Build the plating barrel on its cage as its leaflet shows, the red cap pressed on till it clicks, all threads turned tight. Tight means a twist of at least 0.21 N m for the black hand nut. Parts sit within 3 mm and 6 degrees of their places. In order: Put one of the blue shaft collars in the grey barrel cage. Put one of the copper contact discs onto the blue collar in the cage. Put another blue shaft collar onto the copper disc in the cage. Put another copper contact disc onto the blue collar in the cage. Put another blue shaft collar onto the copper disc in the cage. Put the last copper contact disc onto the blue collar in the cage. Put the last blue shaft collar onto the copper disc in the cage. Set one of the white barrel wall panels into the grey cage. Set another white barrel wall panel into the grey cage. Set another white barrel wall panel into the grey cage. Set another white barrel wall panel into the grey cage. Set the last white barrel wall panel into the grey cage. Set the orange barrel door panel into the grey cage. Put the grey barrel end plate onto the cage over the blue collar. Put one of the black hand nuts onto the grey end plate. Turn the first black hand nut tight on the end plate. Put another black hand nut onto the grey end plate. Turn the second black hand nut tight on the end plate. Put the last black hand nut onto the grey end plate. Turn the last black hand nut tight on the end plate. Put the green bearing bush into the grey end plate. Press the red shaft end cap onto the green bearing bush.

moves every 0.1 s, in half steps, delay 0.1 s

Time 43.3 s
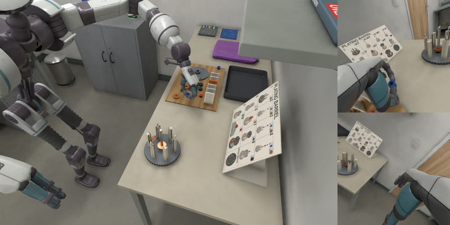C548 R413628297501600500597499475119t521486652i530630654m506630655e301646284 L523686447493598483432507573006t524462633i530425636m509445579e448597565

L445464385500496500500e533462445
L445462382500496500500e534470438
L444468384499496501500t504480491e534482435
L447466384499496501500e534486429
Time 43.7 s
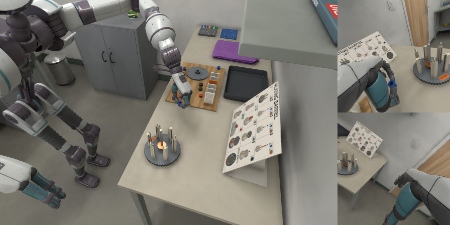C548 R413628297501600500597499475119t521486652i530630654m506630655e301646284 L511678422493598483430507571006t524462633i530425636m509444579e456590551

L447468387500496500500e533490428
L447464384500496500500e533488417
L445464385500494500500e530486414
L448464388e527486408
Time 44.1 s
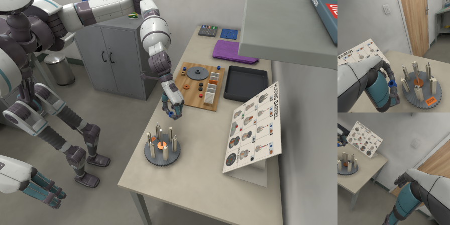C548 R413628297501600500597499475119t521486652i530630654m506630655e301646284 L499671397493598483427507568006t525462633i530425636m509444579e463587534

L451474397500496500500e523492415
L464490423e517502429
L478504452500498500500e510504453
L489510480e506510477
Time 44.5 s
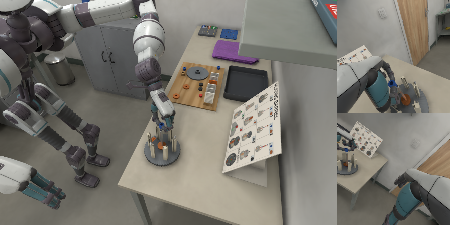C548 R413628297501600500597499475119t521486652i530630654m506630655e301646284 L491669380493598484426506567006t525462633i530425636m509444579e467587519

Le501504496
hold
hold
Lt504480490
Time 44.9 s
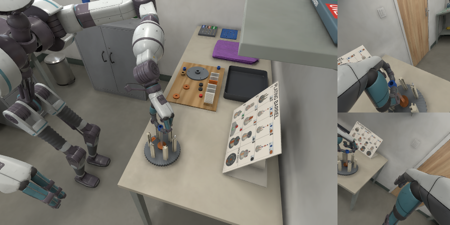C548 R413628297501600500597499475119t521486652i530630654m506630655e302647284 L491669380493598483426506567006t525462633i530425636m509444579e467587518

hold
hold
hold
L500510503501500499500
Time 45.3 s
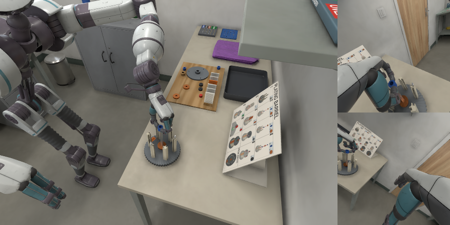C548 R413628297501600500597499475119t521486652i530630654m506630655e302647284 L491669380493598483426506567006t526462633i530425636m509444579e467587518

L500520503503500497500
L499530501503502497500
L500538500501504499500
L500552500500504500500e503524494
